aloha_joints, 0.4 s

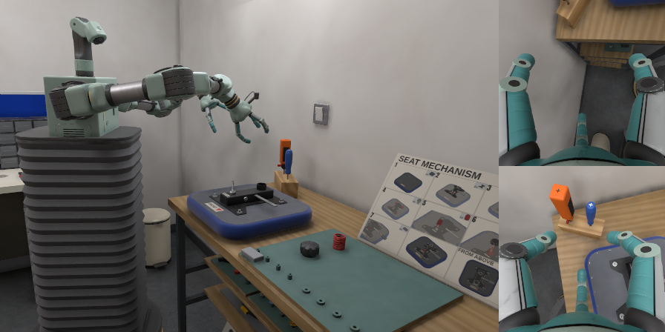R joints 102 18 -98 87 -134 72 -13, 676 2 273, 64 22 -74, -15 -90 -41, 85, tips 0 -51 146, 43 25 147, -43 25 147. L joints 62 61 -38 113 -132 103 -108, 535 306 266, 50 -31 -81, -50 -86 1, 142, tips 0 82 147, 71 -41 147, -71 -41 147. Torso joints 414. Base. Camera 496 -1411 479, 10 97 -24, 99 -10 3
[1.088, 1.066, -0.659, 1.975, -2.310, 1.790, -1.894, 1.00, 0.000, 0.082, 0.147, 0.071, -0.041, 0.147, -0.071, -0.041, 0.147, 1.779, 0.308, -1.704, 1.521, -2.347, 1.252, -0.231, 0.59, 0.000, -0.051, 0.146, 0.043, 0.025, 0.147, -0.043, 0.025, 0.147, 0.414, 0.000, 0.000, 0.000]

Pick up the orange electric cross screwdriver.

[1.090, 1.063, -0.660, 1.976, -2.312, 1.792, -1.892, 1.00, 0.000, 0.082, 0.147, 0.071, -0.041, 0.147, -0.071, -0.041, 0.147, 1.779, 0.310, -1.704, 1.522, -2.346, 1.251, -0.231, 0.60, 0.000, -0.050, 0.147, 0.044, 0.025, 0.146, -0.043, 0.026, 0.146, 0.414, 0.000, 0.103, -0.090]
